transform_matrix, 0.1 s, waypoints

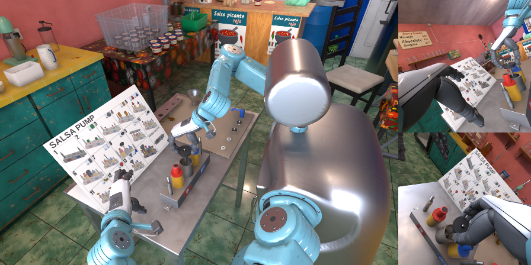R 434 -22 163, 1 0 -100, 99 15 1, 42, tips 15 17 124, 22 74 125, 4 75 125. L 488 193 176, 15 -62 -77, -64 53 -56, 96, tips 15 12 123, 21 -106 124, 4 -106 125. Base. Camera 153 509 730, 30 -71 -63, -93 -36 -3
right matrix: -0.150 0.989 0.006 0.434 0.989 0.150 0.002 -0.022 0.001 0.006 -1.000 0.163; gripper: 0.042; thumb: 0.015 0.017 0.124; index: 0.022 0.074 0.125; middle: 0.004 0.075 0.125
left matrix: -0.753 -0.640 0.151 0.488 -0.575 0.529 -0.624 0.193 0.320 -0.557 -0.766 0.176; gripper: 0.096; thumb: 0.015 0.012 0.123; index: 0.021 -0.106 0.124; middle: 0.004 -0.106 0.125
base: 0.000 0.000 0.000

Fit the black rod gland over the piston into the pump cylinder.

right matrix: -0.150 0.989 0.006 0.434 0.989 0.150 0.003 -0.022 0.002 0.006 -1.000 0.154; gripper: 0.028; thumb: 0.017 0.037 0.120; index: 0.020 0.061 0.123; middle: 0.004 0.068 0.123
left matrix: -0.753 -0.640 0.151 0.487 -0.575 0.529 -0.624 0.194 0.320 -0.557 -0.766 0.176
